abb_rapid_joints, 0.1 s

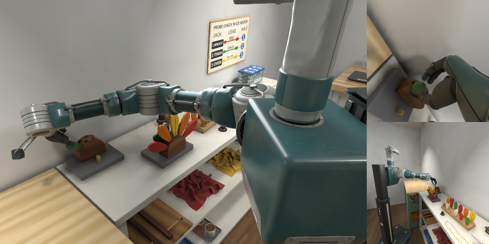R joints 76 42 -78 72 29 -103 50, 629 -395 131, -38 -48 -79, 77 -64 2, 24, tips 15 27 124, 24 66 125, 7 67 126, -10 40 66, -21 39 59. Torso joints 709. Base. Camera 244 363 619, -2 -88 -48, -100 2 0
MoveAbsJ [76.4,41.9,-77.7,71.6,29.0,-102.9,50.0], vmax, fine, tool0;
g_MoveTo 24.1;
Set_thumb [15.4,27.2,124.4];
Set_index [24.3,65.9,125.5];
Set_middle [6.8,66.8,125.7];
Set_ring [-9.5,40.2,65.7];
Set_little [-21.4,39.4,58.7];
Set_torso [708.9];
Set_base [0.0,0.0,0.0];

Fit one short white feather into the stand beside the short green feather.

MoveAbsJ [75.3,49.9,-75.1,82.1,30.9,-104.3,51.5], vmax, fine, tool0;
g_MoveTo 24.0;
Set_thumb [15.5,27.0,124.4];
Set_index [24.2,65.9,125.5];
Set_middle [6.7,66.8,125.7];
Set_ring [-9.5,39.9,65.2];
Set_little [-20.8,39.5,59.1];
Set_base [-0.1,-0.1,0.0];
